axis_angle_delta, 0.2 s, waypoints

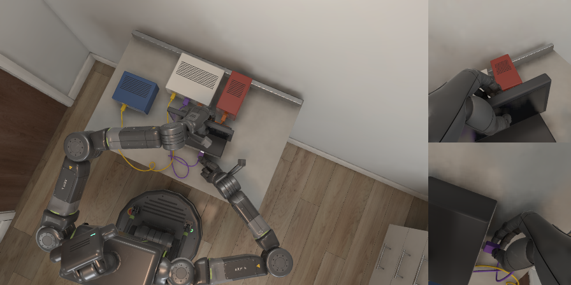R 452 -164 43, 40 86 -31, -10 -29 -95, 3, tips 15 39 123, 24 59 126, 6 56 125, -10 43 56, -22 42 51. L 560 -165 227, -2 -30 -95, -100 7 0, 32, tips 15 -24 124, 21 -71 126, 4 -72 125, -12 -71 121, -28 -75 110. Base. Camera 343 -252 1363, 14 4 -99, 29 -96 0

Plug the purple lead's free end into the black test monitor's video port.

right position: 0.2 0.0 -0.1; rotation: -0.36 -0.66 -0.66 0.6; gripper: 0.0; thumb: 1.0 4.9 -3.8; index: -0.6 -3.2 -1.7; middle: -0.2 -2.7 -1.8; ring: 0.0 0.0 0.0; little: 0.1 -0.1 0.0
left position: 0.0 -0.4 -1.1; rotation: 0.99 0.14 0.02 0.3; gripper: 1.7; thumb: 0.0 -0.6 -0.1; index: 0.0 0.5 0.0; middle: 0.0 0.4 0.0; ring: 0.0 0.2 0.0; little: 0.0 0.4 0.0
base: 0.0 0.1 0.0
